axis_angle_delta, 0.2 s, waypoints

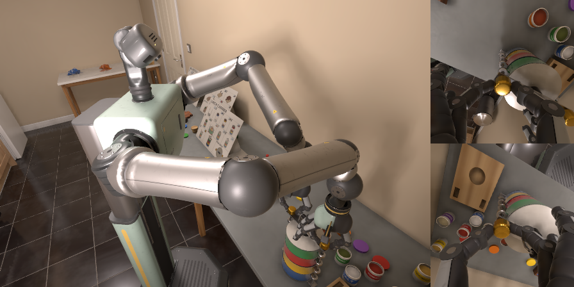R 614 -201 1024, -1 0 -100, -91 41 1, 21, tips 0 -21 144, 23 78 145, 0 18 146, -23 78 145. L 537 -78 1024, 0 0 -100, 85 -53 0, 22, tips 0 21 145, 23 -83 143, 0 -18 146, -23 -81 144. Base. Camera 393 -649 1665, -15 82 -55, 99 13 -7

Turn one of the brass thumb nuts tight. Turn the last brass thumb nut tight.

right position: 0.0 0.0 0.0; rotation: 0.02 0.02 1.00 3.0; gripper: 0.7; thumb: 0.0 0.1 0.0; index: 0.0 0.0 0.0; middle: 0.0 -0.1 0.0; ring: 0.0 0.0 0.0
left position: 0.0 0.0 -0.1; rotation: 0.02 0.02 1.00 2.5; gripper: 0.8; thumb: 0.0 -0.1 0.0; index: 0.0 0.0 0.1; middle: 0.0 0.1 0.0; ring: 0.0 -0.1 -0.1
base: 0.0 0.0 0.0
